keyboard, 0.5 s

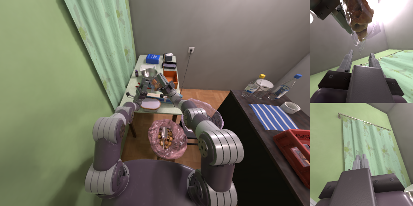R 32 382 584, -58 -69 44, 61 0 79, 6. L -66 433 591, 38 -88 29, -36 14 92, 50. Base. Head 5 48. Camera 1496, 0 75 67, 100 0 0

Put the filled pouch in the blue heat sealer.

L> d25 r14 s1
